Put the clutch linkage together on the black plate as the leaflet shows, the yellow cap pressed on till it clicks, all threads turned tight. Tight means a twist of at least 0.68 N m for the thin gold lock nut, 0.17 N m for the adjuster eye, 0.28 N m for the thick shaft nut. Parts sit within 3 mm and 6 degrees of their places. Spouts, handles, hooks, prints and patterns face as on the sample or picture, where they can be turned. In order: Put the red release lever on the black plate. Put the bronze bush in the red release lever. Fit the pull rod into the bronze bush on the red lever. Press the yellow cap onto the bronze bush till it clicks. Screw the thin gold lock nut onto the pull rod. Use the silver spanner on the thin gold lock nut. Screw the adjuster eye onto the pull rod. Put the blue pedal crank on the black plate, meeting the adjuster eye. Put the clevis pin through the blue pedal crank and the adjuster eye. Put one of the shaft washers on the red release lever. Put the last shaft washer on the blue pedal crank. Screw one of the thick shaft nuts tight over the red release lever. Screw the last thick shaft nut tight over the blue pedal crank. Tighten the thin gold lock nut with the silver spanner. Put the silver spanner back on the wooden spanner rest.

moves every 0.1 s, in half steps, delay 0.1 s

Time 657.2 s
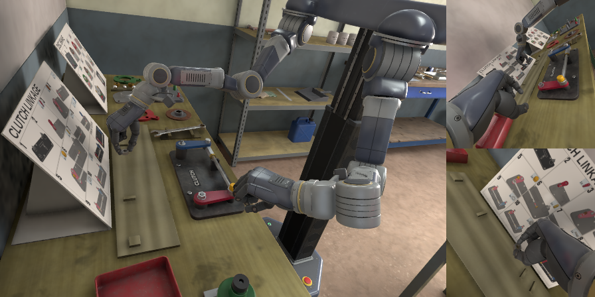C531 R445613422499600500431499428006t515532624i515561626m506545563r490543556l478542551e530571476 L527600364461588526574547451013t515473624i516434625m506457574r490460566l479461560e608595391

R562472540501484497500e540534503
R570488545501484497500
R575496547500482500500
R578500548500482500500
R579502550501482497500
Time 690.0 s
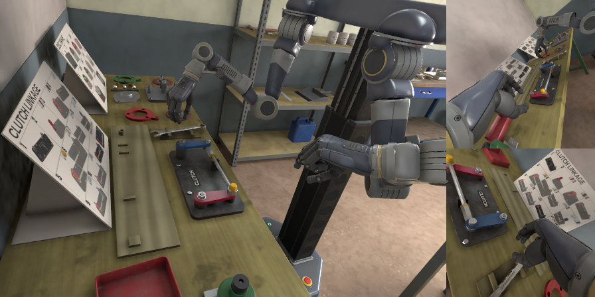C531 R479608473501600498451499413029t515525624i524569625m506569625r490540566l479539559e554596495 L558580371461588526573547451013t515473624i516434625m506457574r490460566l479461560e623595393

R497498529498464501500
R495498530498464501500
R496500532500464500500
R497502529500464500500
R496506528498462501500
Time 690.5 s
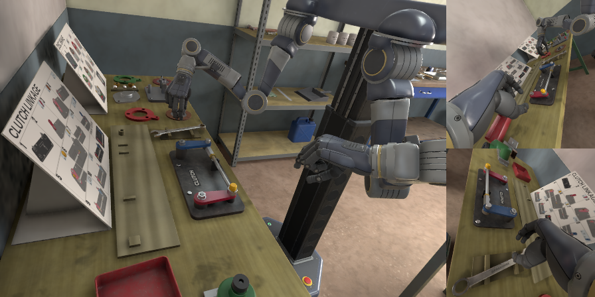C531 R477608481502600497487498401030t515524624i524569625m506569625r490540566l479539559e542592497 L558580371461588526573547451013t515473624i516434625m506457574r490460566l479461560e623595393

R496510523498462501500e468494528
R497516519498464501500e475504556
R500522515498464501500e479508569
R500528515498464501500e480504562
R499528513498464501500e480498551
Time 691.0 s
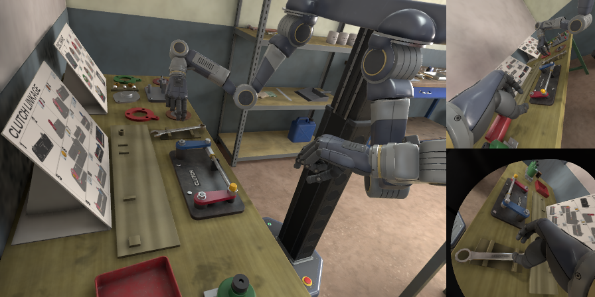C531 R476614486502600497522496403030t515524624i524569625m506569625r490540566l479539559e535592510 L558580371461588526573547451013t515473624i516434625m506457574r490460566l479461560e623595393

R501526513498464501500e478494546
R501524513498466501500e480490541
R500520511498470501500e479488532
R499516509498476501500e484490524
R500512506498484501500e486492514
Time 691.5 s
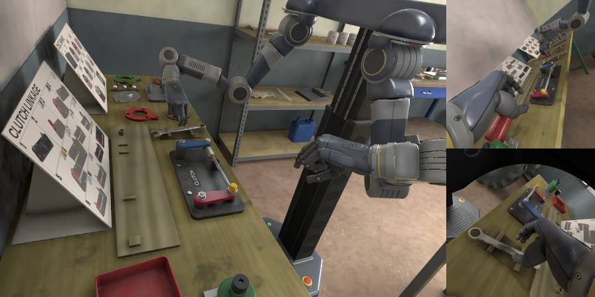C531 R476620489503600496550495414030t515524624i524569625m506569625r490540566l479539559e529590520 L558580371461588526573547451013t515473624i516434625m506457574r490460566l479461560e623595393

R500506504498490501500e492496507
hold
hold
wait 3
R502500499
hold
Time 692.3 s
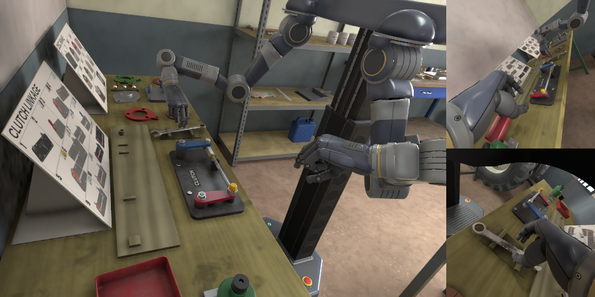C531 R475621489503600495554494416030t515524624i524569625m506569625r490540566l479539559e528590521 L558580371461588526573547451013t515473624i516434625m506457574r490460566l479461560e623595393

hold
hold
R502508499
R502516499
R503522501
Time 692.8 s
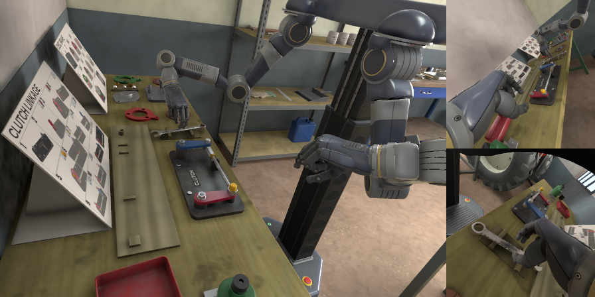C531 R476623489503600495554494416030t515524624i524569625m506569625r490540566l479539559e529590521 L558580371461588526573547451013t515473624i516434625m506457574r490460566l479461560e623595393

R503526501
R503522501
R503516501
hold
hold
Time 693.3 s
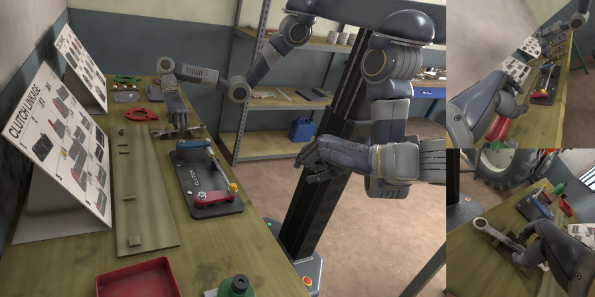C531 R476628489503600495554494416030t515524624i524569625m506569625r490540566l479539559e530591521 L558580371461588526573547451013t515473624i516434625m506457574r490460566l479461560e623595393

hold
Rt500504500i500496500m500496500
hold
Rt500504500i500496500m500496500
Rt500504500i500496500m500496500
Ri500496500m500496500
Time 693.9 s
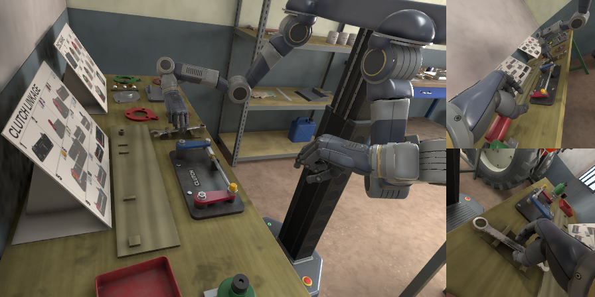C531 R476628489503600495554495416021t515528624i524564625m506564625r490540566l479539559e530591521 L558580371461588526573547451013t515473624i516434625m506457574r490460566l479461560e623595393

Rt500499500i500496500m500496500
Ri500495500m500496500
Ri500495500m500500501
Ri500495500m500501500
Rt500504499i499499499m500499499
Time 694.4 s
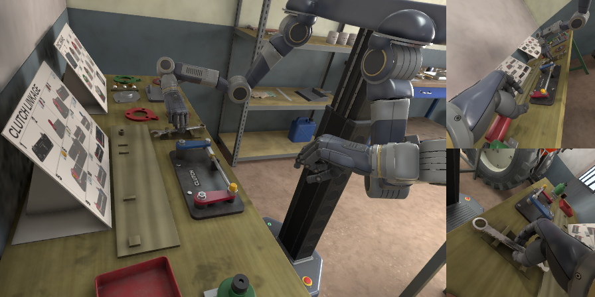C531 R476628488503600495554494416018t515527624i524559626m506561626r490540566l479539559e530590521 L558580371461588526573547451013t515473624i516434625m506457574r490460566l479461560e623595393

Rt501509498i499498499m500496498r500500498l500500499
Rt501514497i499496498m500494498r500500497l501500497
Rt501513497m500495498
Ri499494498m499494498r500500497
Ri499493498r500500497l501500497
hold
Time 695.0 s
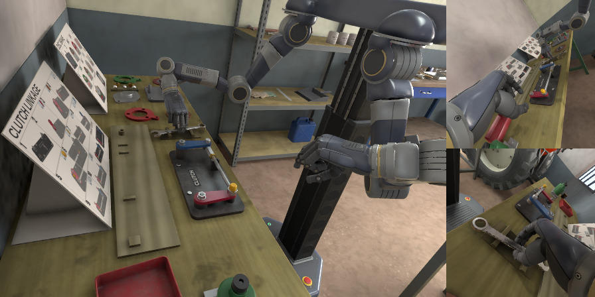C531 R476628489503600495554494416015t515530624i524559625m507560625r490540563l479539557e530590521 L558580371461588526573547451013t515473624i516434625m506457574r490460566l479461560e623595393

Rt501512497r500500497
Rr500500497l500500498
hold
hold
R501496502r500501498l500501499
R501494502
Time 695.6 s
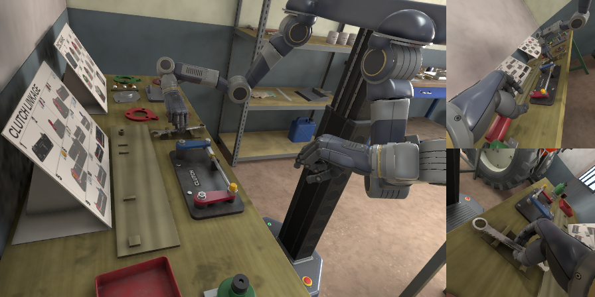C531 R476628489503600495554494416015t515530624i524559625m506559625r491540559l479539553e530590521 L558580371461588526573547451013t515473624i516434625m506457574r490460566l479461560e623595393

R500486500
R502480499
R503470501r499501499l500501499
R503460501
R501450502e485488521
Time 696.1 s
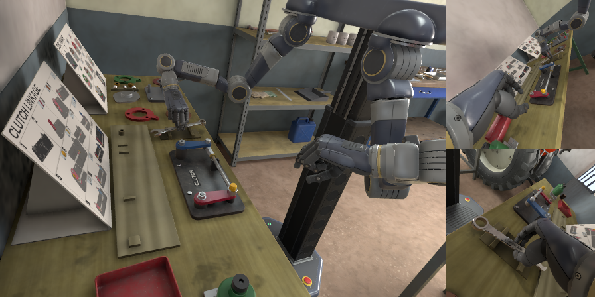C531 R476623488503600495554494416015t515530624i524559625m506559625r490541557l479541552e529590521 L558580371461588526573547451013t515473624i516434625m506457574r490460566l479461560e623595393

R503444501r500502499l500501499e481484543
R506446498500502500500e484484539
R511452489500508500500e491492525
R518464475500514500500e504502516
R528478463500520500500e517512510
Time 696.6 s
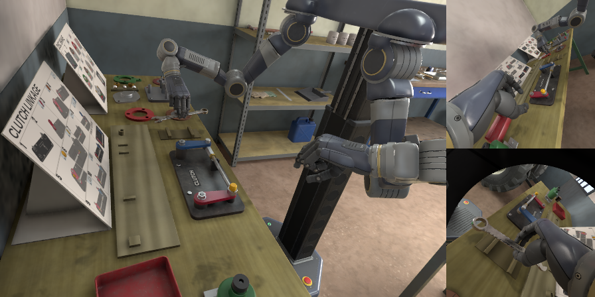C531 R477609486502600496550495414015t515530624i524559625m506559625r490543556l478542551e526588529 L558580371461588526573547451013t515473624i516434625m506457574r490460566l479461560e623595393

R535490453500526500500e530518509
R538498445500530500500e538524502
R541500442498532501500
R541500442498530501500
R542500444500530500500
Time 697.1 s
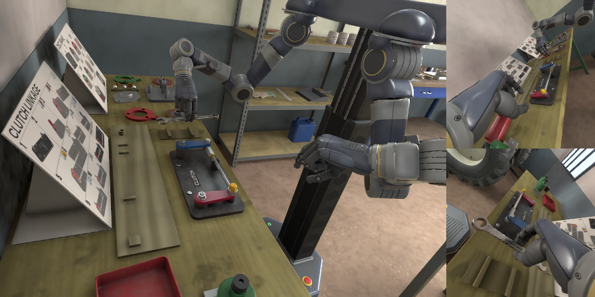C531 R486608474501600495529495404015t515530624i524559625m506559625r490543556l478542551e534593529 L558580371461588526573547451013t515473624i516434625m506457574r490460566l479461560e623595393

R542502444500532500500
R539500443498532501500
R540500445498530501500
R540500445498530501500
R540500445500532500500
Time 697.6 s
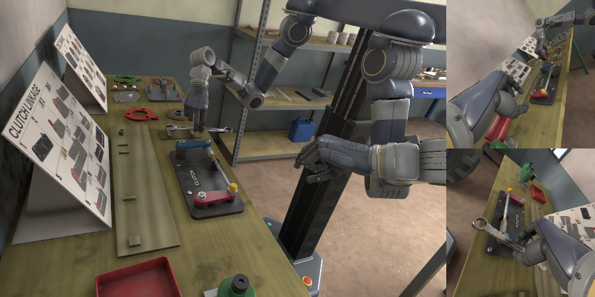C531 R498609456500600495497495400015t515530624i524559625m506559625r490543556l478542551e548599524 L558580371461588526573547451013t515473624i516434625m506457574r490460566l479461560e623595393

R540500445500532500500
R539500443498530501500
R540500445498530501500
R538502450500528500500
R529508460500524500500
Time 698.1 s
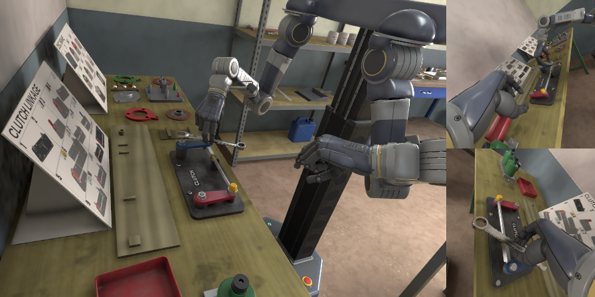C531 R508609440498600495468495405015t515530624i524559625m506559625r490543556l478542551e553600520 L558580371461588526573547451013t515473624i516434625m506457574r490460566l479461560e623595393

R521514472498518501500
R514520486
R507520495500504500500
R501516502
R502510504
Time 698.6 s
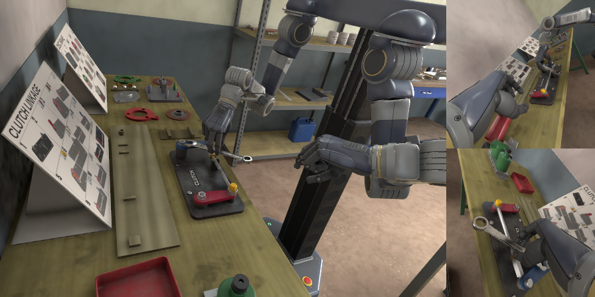C531 R512614434497600496458495409015t515530624i524559625m506559625r490543556l478542551e556601520 L558580371461588526573547451013t515473624i516434625m506457574r490460566l479461560e623595393

hold
hold
R501498502
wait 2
R499498503499500503500
R494496502500502504500
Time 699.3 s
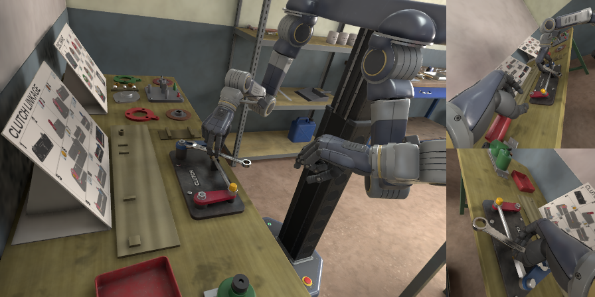C531 R512615434497600495458495409015t515530624i524559625m506559625r490543556l478542551e557601520 L558580371461588526573547451013t515473624i516434625m506457574r490460566l479461560e623595393

R491496504500502504500
R491498504
R491498504
R493498505
R493498505t499512497m500494497
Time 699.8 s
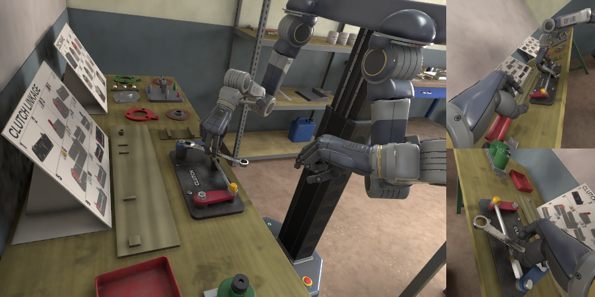C531 R510615434495600495458494410015t516529624i524559625m506559625r490543556l478542551e556601520 L558580371461588526573547451013t515473624i516434625m506457574r490460566l479461560e623595393

hold
R496498506501502502500
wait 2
R497498503
R500498504
R499498503
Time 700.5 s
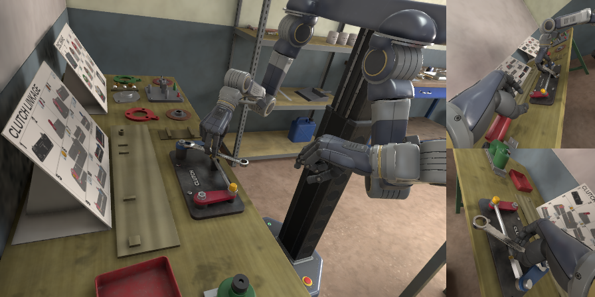C531 R510615434495600496457494410015t516529624i524559625m506559625r490543556l478542551e556601520 L558580371461588526573547451013t515473624i516434625m506457574r490460566l479461560e623595393

hold
R498498501
hold
hold
R500500506
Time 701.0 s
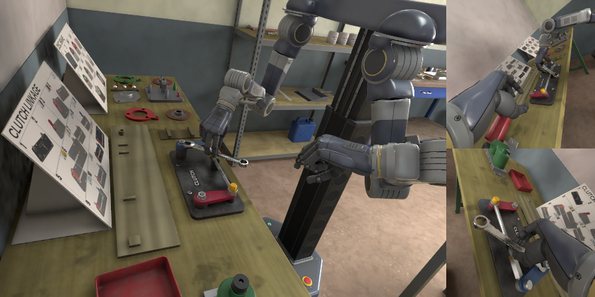C531 R510615434494600496457494410015t516529624i524559625m506559624r490543556l478542551e556601520 L558580371461588526573547451013t515473624i516434625m506457574r490460566l479461560e623595393

hold
R499498507
R499498507
R499498507
hold
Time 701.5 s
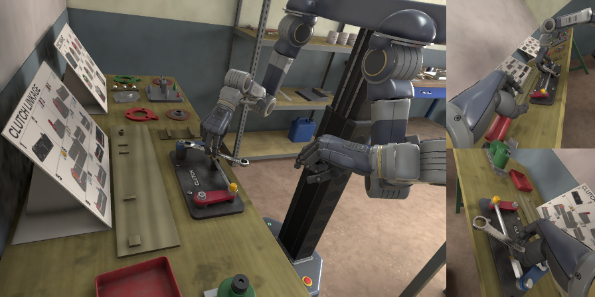C531 R510615435494600496457494410015t515529624i524559625m506559624r490543556l478542551e557601520 L558580371461588526573547451013t515473624i516434625m506457574r490460566l479461560e623595393

hold
R495498504
R493498503
Rt498512496m500495498
hold
hold
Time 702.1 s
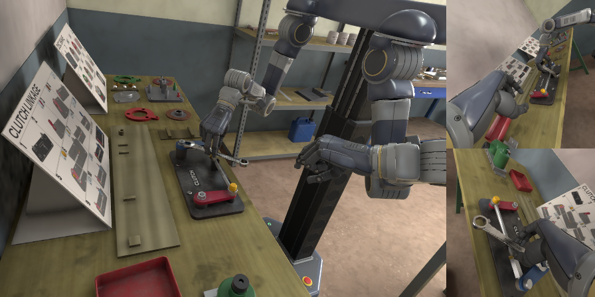C531 R510615434495600496457494410015t516529624i524559625m506559625r490543556l478542551e556601520 L558580371461588526573547451013t515473624i516434625m506457574r490460566l479461560e623595393

R500498504
R505498502
R512498502
R515498500
hold
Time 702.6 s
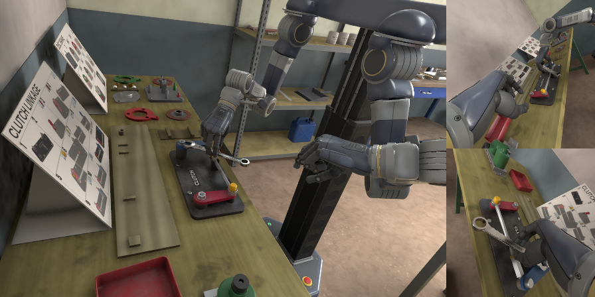C531 R511615434494600496457494410015t514529624i524558625m507559625r490543556l478542551e557601521 L558580371461588526573547451013t515473624i516434625m506457574r490460566l479461560e623595393

R507498501
hold
hold
R500498506t502512497i499495498m499494497
R499496509501498502500
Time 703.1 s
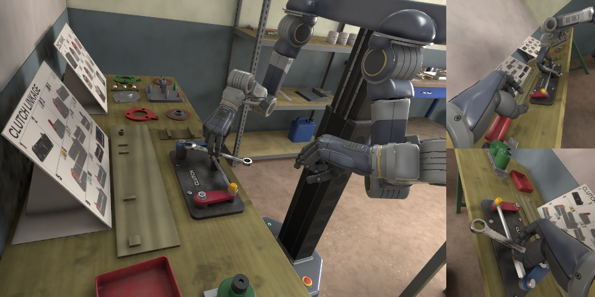C531 R512615434494600496457494410014t513529624i524558625m507559625r490543556l478542551e558601521 L558580371461588526573547451013t515473624i516434625m506457574r490460566l479461560e623595393

R497496510
R494496511499498503500
R491498510
R487498510
R486498508501502502500
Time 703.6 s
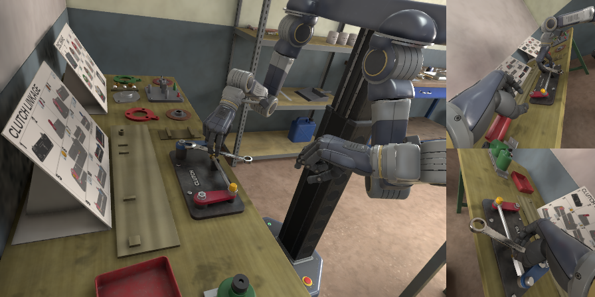C531 R512614435493600495459493409015t515529624i524558625m506559625r490543556l478542551e559602521 L558580371461588526573547451013t515473624i516434625m506457574r490460566l479461560e623595393

R486500508
Rt501506498i499498499m500498500
Ri500498500m500499501
Rt500495503i501501502m501501503r500497510l501497509
Rm501500502
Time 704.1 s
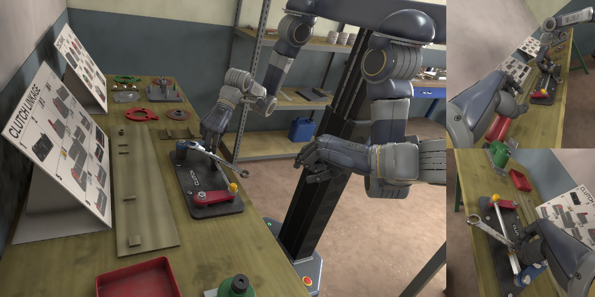C531 R510614436492600496458493410000t516541621i523553624m506553623r490542557l478541552e558602521 L558580371461588526573547451013t515473624i516434625m506457574r490460566l479461560e623595393

Rt499497503i501499501m501498502
Rt500502501i500496500m500496500
Rm500497500
Rt500505500
Ri500499500
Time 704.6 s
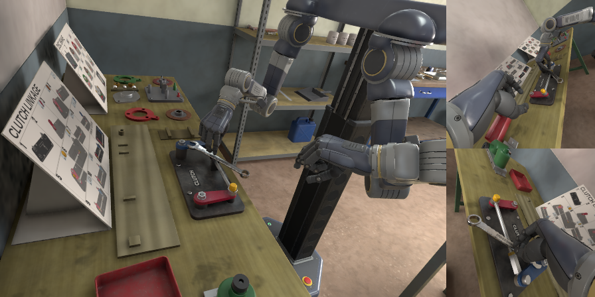C531 R510615436492600496458493409000t515539624i524551625m507551625r490540566l479539559e558602521 L558580371461588526573547451013t515473624i516434625m506457574r490460566l479461560e623595393

R501494502t500502500
R501484502t500505498i499497499m499497499r500500499l500500499
R502480504t501510496i498494498m499495497r500500497l500500498
R502486504t501513495i498493498m499493497l501500497
Rt500504499i499498499m500498499r500500497
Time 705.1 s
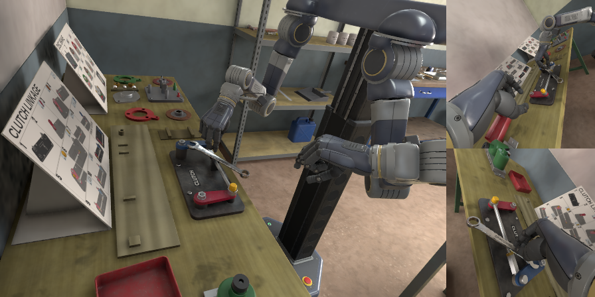C531 R510612436492600496458493410000t515542624i524550625m506549624r490540563l479539558e556601520 L558580371461588526573547451013t515473624i516434625m506457574r490460566l479461560e623595393

Rt500502499m500499500r500500497l501501497
R501498502
R501490502r500501498
R501482502l500501499
R501486502
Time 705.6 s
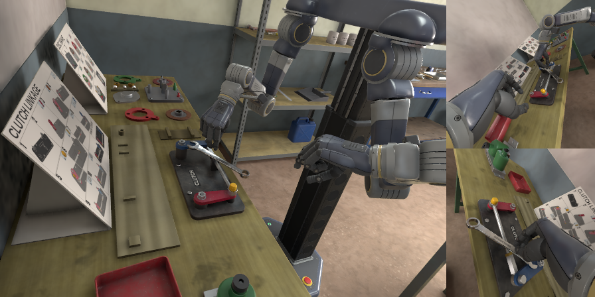C531 R510610436492600496458493409000t515541624i523550625m506550625r490540560l479540555e555601520 L558580371461588526573547451013t515473624i516434625m506457574r490460566l479461560e623595393

hold
R502498504
Rl500500501
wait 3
R500500504
hold
hold
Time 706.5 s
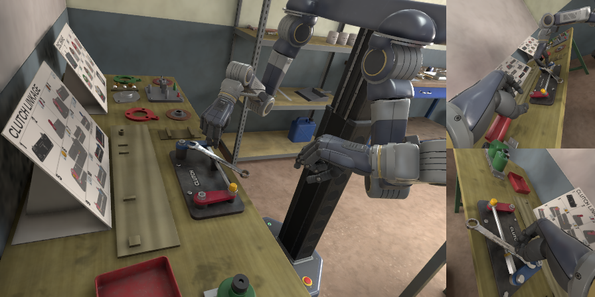C531 R510609437492600496458493409000t515541624i523550625m506550625r490541560l479540555e555601520 L558580371461588526573547451013t515473624i516434625m506457574r490460566l479461560e623595393

hold
Rt500502500i500501501m500498499
Rt500490503i503515504m499494493r500500501
Rt500473504i501532504m499487475r500500502
Rt498464502i495543500m500491459r500500503l500500502
Rt501462498i492538496m501500459r500501504
Rt501469495i493524495m501505476
Rt501480496i495514496r500500502l500500502
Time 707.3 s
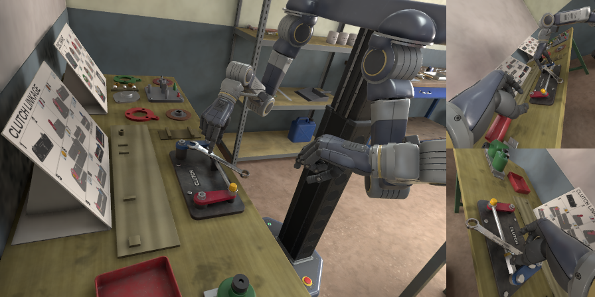C531 R510609437492600496458493409043t514507627i521592628m506539585r490541563l479540557e555601520 L558580371461588526573547451013t515473624i516434625m506457574r490460566l479461560e623595393

Rm500502497
Ri498503499r500499501
Rt500501500l501499502
Rt500509502i499491502
Rt500514501i500489501
Rt500514499i500488501
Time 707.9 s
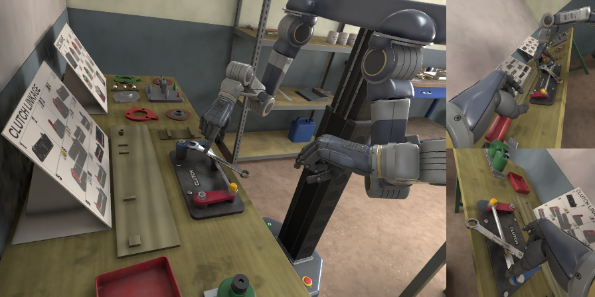C531 R510609437492600496458493409069t515490624i515604624m506543575r490540566l479540560e555601520 L558580371461588526573547451013t515473624i516434625m506457574r490460566l479461560e623595393

Rt500511495i500488494
Rt500510489i500487487
Rt501512484i501487483
Rt501511487i501490488
Rt501513492i501490494
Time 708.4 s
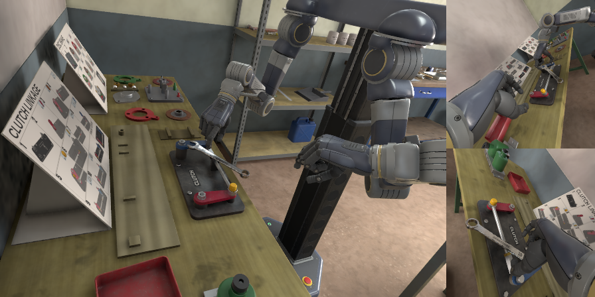C531 R510609437492600496458493409033t516513612i516579611m506543575r490540566l479539560e555601520 L558580371461588526573547451013t515473624i516434625m506457574r490460566l479461560e623595393

Rt499501499i499501500
Rt500505498i501496498m500500498r500500499l500500498
Rt500502499i500496499m500500499r499500500l500499500
Ri501494499m501500500
Rt500502500m500500501r500500501l500500501
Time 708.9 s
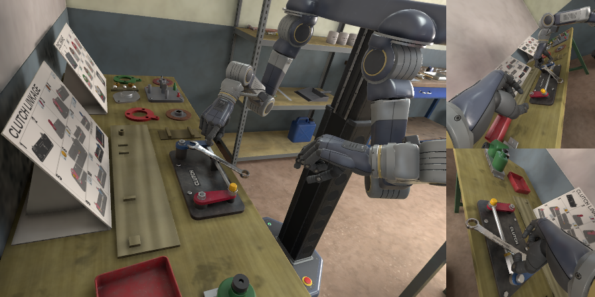C531 R510609437492600496458493409022t516521607i517572607m506544573r490540565l479539559e555601520 L558580371461588526573547451013t515473624i516434625m506457574r490460566l479461560e623595393

Ri500500501
Rt500502499i500498499m500500499r500500499l500501499
Rt501501500i500500501m500500501r499500500l500500499
Rt501501499i501497499m500500499r500500499
Rt501500501i500501501m500500501r500500501l500500501
Ri500501500
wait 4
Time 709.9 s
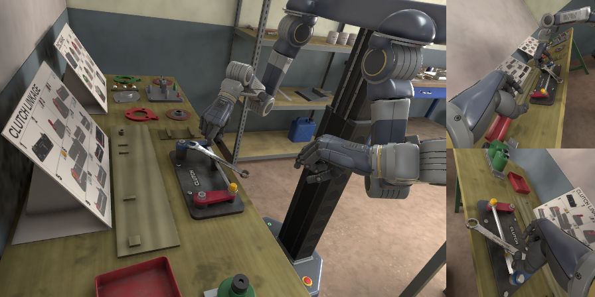C531 R510609437492600496458493409018t517524607i517570608m506543575r490540566l478539560e555601520 L558580371461588526573547451013t515473624i516434625m506457574r490460566l479461560e623595393

hold
R503500501
R502502499502502499500
R504508498506502500500
R505512496509504501500
R506516493509506501500
R508516493511506500500
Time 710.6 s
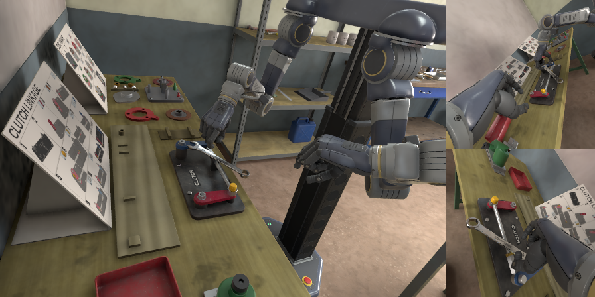C531 R510612435493600502455498411018t517524607i517570608m506543575r490540566l478539560e553600518 L558580371461588526573547451013t515473624i516434625m506457574r490460566l479461560e623595393

R506516493511506500500
R506516493511504500500
R505514496508504499500
R504508498504504500500
hold
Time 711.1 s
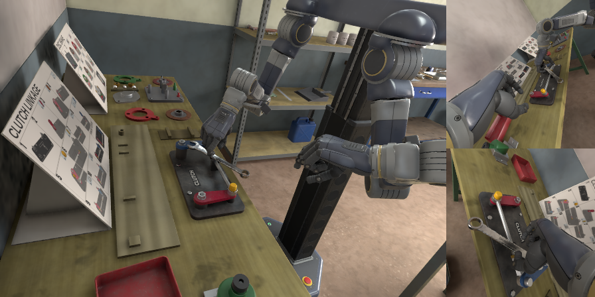C531 R511616434493599511451506413018t517524607i517570608m506543575r490540566l478539560e550599516 L558580371461588526573547451013t515473624i516434625m506457574r490460566l479461560e623595393

R503500501
R501500502500500500500
hold
R501498502
R502502504
R502508504498500501500
R502514504496500502500
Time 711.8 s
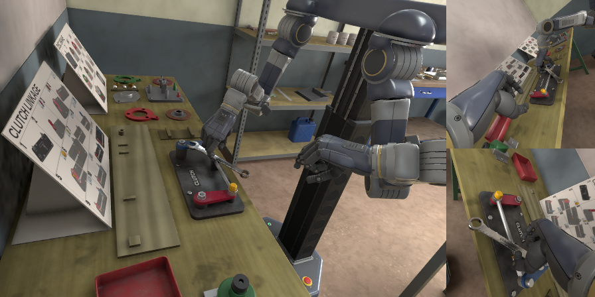C531 R512616434493599511451506413018t517524607i517570608m506543575r490540566l478539560e550599516 L558580371461588526573547451013t515473624i516434625m506457574r490460566l479461560e623595393

R502518506497500503500
R500518506
R500516504498498501500
R500512504
R500510504
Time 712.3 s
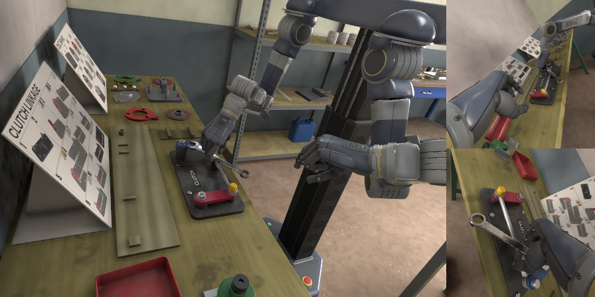C531 R511621434492599509452504413018t517524607i517570608m506543575r490540566l478539560e555601518 L558580371461588526573547451013t515473624i516434625m506457574r490460566l479461560e623595393

hold
R501500502
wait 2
Rt500501500i500499500
Rt500505500i500495500
hold
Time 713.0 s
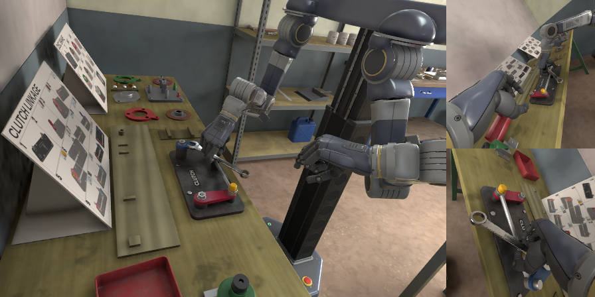C531 R511622434492599509452504413017t517525607i517569608m506543575r490540566l478539560e555601519 L558580371461588526573547451013t515473624i516434625m506457574r490460566l479461560e623595393

Ri500495500
Ri501495500
Rt500501500i501495500
Rt500502500i501495500
Rt500503500i500495500
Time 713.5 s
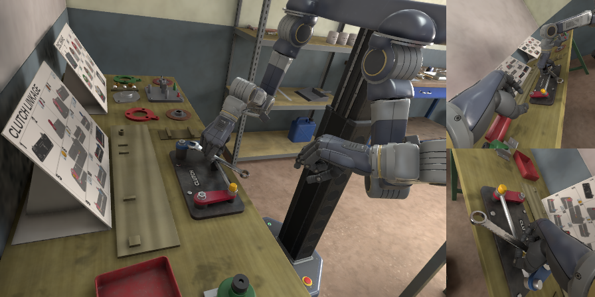C531 R511622434492599509452504413008t517530607i518562608m506543575r490540566l478539560e555601519 L558580371461588526573547451013t515473624i516434625m506457574r490460566l479461560e623595393

Rt500500499i500499499
Rt500502498i500497498m500500499r500500499l501500499
Rt501504497i501496497m500500497r500500497l501500497
Rt501506497i501494497
Rm500500497r500500497
Rt500505498i501492497m500500497r500500497l501500497
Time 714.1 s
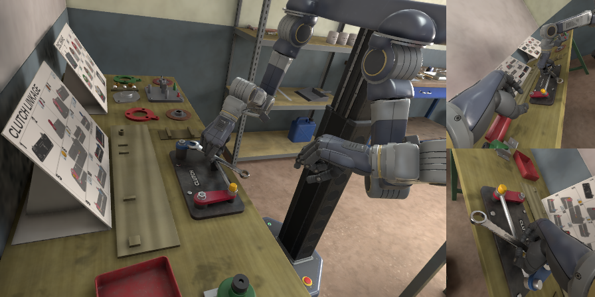C531 R511622434492599509452504412006t518532606i518561608m506544572r490540563l479539557e555601519 L558580371461588526573547451013t515473624i516434625m506457574r490460566l479461560e623595393

Rm500500497
Rm500500497r500500497
Rm500500497r500500497l500500498
hold
Rm500500497r500501497l500500498
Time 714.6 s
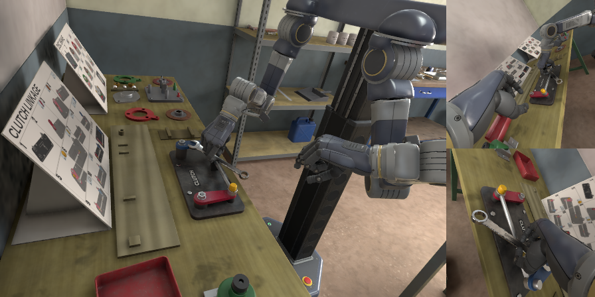C531 R511622434492599509452504412005t518532606i518561609m507544567r490540559l479540554e555601519 L558580371461588526573547451013t515473624i516434625m506457574r490460566l479461560e623595393

hold
Rm500500497l500501498
hold
Rm500501498r500501499
hold
Ri502492495l500501499
Rr499501499
hold
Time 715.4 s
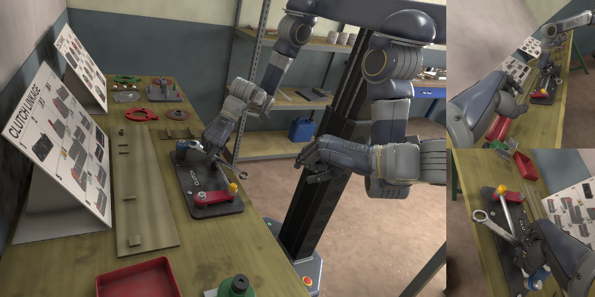C531 R511622434492599509452504413006t518532606i518561608m506545563r490542557l478541551e555601519 L558580371461588526573547451013t515473624i516434625m506457574r490460566l479461560e623595393

R502498504
R502496504t499504499r500501500
R501492502
R501490502
R501490502
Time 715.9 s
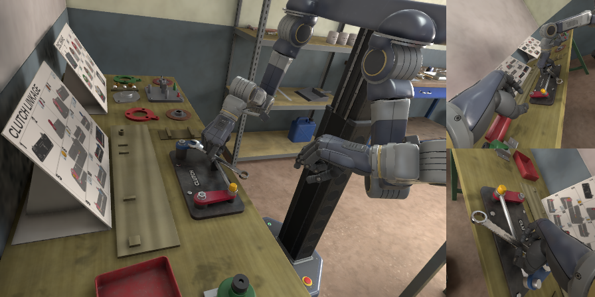C531 R511621434492599509452504413006t518532607i519560608m506545563r490543556l478541551e555601519 L558580371461588526573547451013t515473624i516434625m506457574r490460566l479461560e623595393

hold
hold
hold
R501498502497500499500
R501496502496498500500
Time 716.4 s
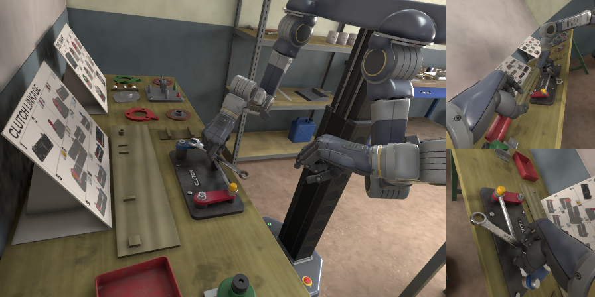C531 R511621434492599509452504412006t518531607i519560608m506545563r490543556l478541551e554601518 L558580371461588526573547451013t515473624i516434625m506457574r490460566l479461560e623595393

R500496504495496498500
R499494507491494495500
R498492505490494496500
R498492505490496496500
R500494506491494495500
